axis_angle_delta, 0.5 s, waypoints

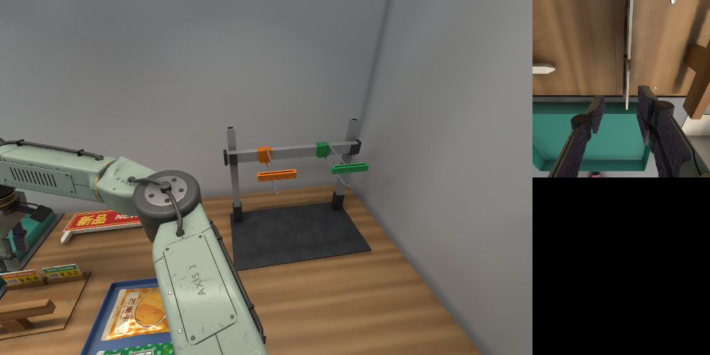R 519 621 907, -9 24 -97, -95 -32 0, 40. Base. Head 9 33. Camera 244 13 1348, 83 12 -55, 15 -99 0

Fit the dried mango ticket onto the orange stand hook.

position: -1.0 0.2 -4.5; rotation: 0.83 -0.33 0.45 0.1
base: 0.0 0.0 0.0
head: 0.2 0.0
